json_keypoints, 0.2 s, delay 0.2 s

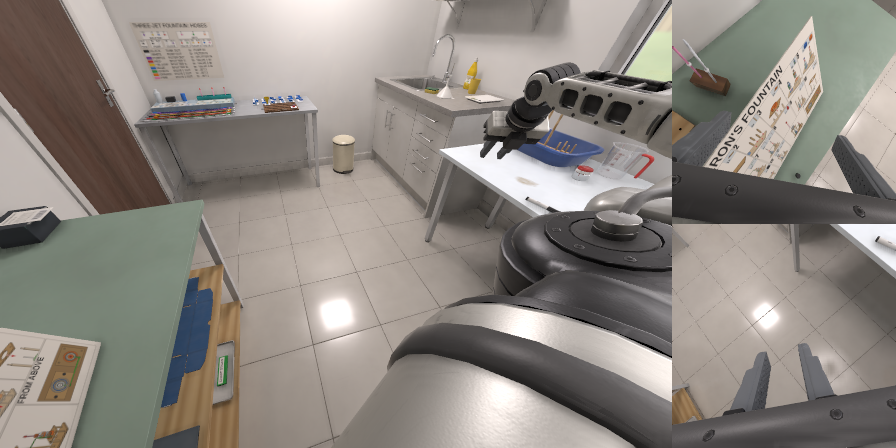R 235 -781 311, 29 -44 -85, -84 -54 0, 31. L 429 321 384, 57 0 -82, 0 -100 0, 110. Base. Head -45 40. Camera 100 -60 577, 54 -54 -65, -71 -71 0
{"right": {"points": [199.9, -727.6, 412.6, 256.5, -766.9, 311.0, 213.3, -794.9, 310.8]}, "left": {"points": [360.5, 321.2, 482.3, 428.3, 255.8, 383.6, 428.9, 385.8, 383.4]}, "base": [0.0, 0.0, 0.000], "head": [-0.785, 0.704]}

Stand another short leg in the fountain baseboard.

{"right": {"points": [199.0, -728.2, 412.6, 255.7, -767.6, 311.1, 212.4, -795.6, 310.9]}, "left": {"points": [360.5, 320.9, 482.4, 428.3, 255.6, 383.5, 428.8, 385.6, 383.6]}, "base": [0.0, 0.0, 0.208]}
